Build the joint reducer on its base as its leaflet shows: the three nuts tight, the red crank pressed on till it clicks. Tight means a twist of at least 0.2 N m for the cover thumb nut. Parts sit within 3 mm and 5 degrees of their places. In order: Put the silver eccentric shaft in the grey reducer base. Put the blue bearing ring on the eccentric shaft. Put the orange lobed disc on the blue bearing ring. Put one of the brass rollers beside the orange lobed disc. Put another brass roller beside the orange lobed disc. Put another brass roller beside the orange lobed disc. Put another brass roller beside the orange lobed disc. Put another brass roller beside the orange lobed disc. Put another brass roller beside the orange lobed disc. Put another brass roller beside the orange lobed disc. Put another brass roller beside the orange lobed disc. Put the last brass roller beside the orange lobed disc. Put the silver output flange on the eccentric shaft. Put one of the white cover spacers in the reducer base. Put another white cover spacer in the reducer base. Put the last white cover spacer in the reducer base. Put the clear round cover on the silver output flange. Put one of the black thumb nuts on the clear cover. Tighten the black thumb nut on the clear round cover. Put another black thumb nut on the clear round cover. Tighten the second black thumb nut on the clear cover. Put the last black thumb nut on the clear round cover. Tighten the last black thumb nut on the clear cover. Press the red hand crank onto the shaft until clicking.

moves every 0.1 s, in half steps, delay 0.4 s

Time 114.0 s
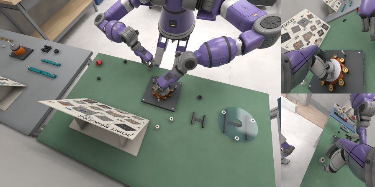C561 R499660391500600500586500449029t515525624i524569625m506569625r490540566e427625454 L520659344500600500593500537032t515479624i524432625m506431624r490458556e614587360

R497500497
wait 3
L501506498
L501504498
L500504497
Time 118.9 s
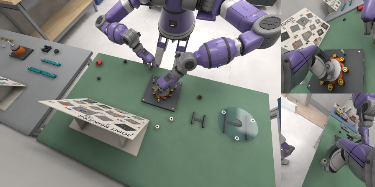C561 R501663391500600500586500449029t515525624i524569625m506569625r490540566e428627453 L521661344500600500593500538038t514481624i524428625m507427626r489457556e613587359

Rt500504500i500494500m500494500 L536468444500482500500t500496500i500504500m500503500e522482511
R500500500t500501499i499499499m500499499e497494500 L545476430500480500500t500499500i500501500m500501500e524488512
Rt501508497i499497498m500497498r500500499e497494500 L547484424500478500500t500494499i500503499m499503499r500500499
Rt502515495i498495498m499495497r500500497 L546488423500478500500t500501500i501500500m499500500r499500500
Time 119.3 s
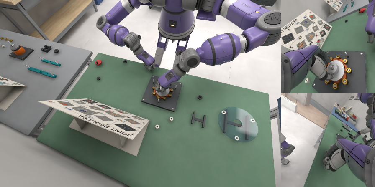C561 R501668391500600500586500449016t515531625i524562626m506562626r490540566e429629454 L522654341500600500592500540036t515479624i523428625m507428625r490460565e615584360

Rt502518494i499492498m499492497 L541494435500480500500t500495500i500503500m500503500r500500499
Rr500500497 L534492445500484500500t500500501i500500501m500500501r500500501
Rt501515495i499490497r500500497 L525496458500488500500t500496500i499501500m500501500r501500500
Rt500510497i498492497m500496498 L519498469498490499500t500501500i500499500m500499500r500500501
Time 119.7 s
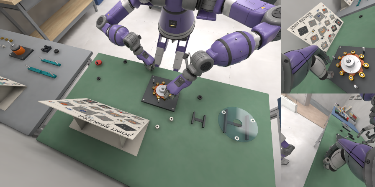C561 R501668391500600500586500449013t515532624i524560625m507560625r490540565e429629454 L531649327500600500584500553029t515475624i523431625m506431624r490460565e620581363

Rr500500497 L510498482
Rr500501497 Lt500502500
L500500500
hold
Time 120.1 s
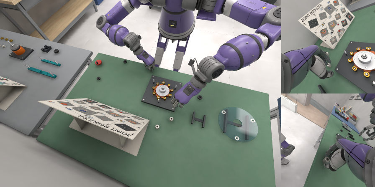C561 R501668391500600500586500449011t515534623i525561626m506558625r490540562e429629454 L538648317500600501579500562027t515474624i524431625m506432625r490460566e622582364

R500498500r500501498
R501482496
R500464487
R506454466500504500500r500501499
R510454443
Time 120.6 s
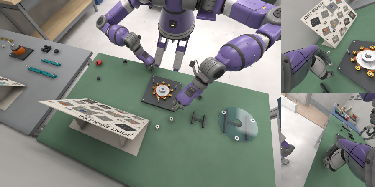C561 R501668391500600500586500449011t514534624i524561625m506559625r490541558e429629454 L539648314500600500577500564029t515475624i524431625m506431625r490460566e622582364

R514458422502506501500
R518462409500508503500
R518464402500508503500
R518468402500508503500t502511497i498491497
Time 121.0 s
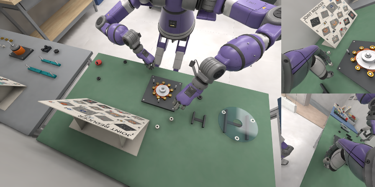C561 R502663389500600500586500449011t514534624i524561625m506559625r490542556e429628450 L539648314500600500577500564029t515475624i524431625m506431625r490460566e622582364

R518474402499508502500t502513496m500495498
R518476399499508502500t502515495i498490496m500494497
R518478399500508503500
R518480399500508503500
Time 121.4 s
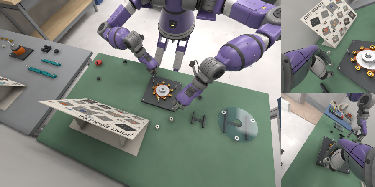C561 R505654369499600501583502444011t514534624i524561625m506559625r490543556e436627431 L539648314500600500577500564029t515475624i524431625m506431625r490460566e622582364

R516486405499506502500i498490497m500495498
R515492412499506502500
R512502428499506502500
R510510443499506502500
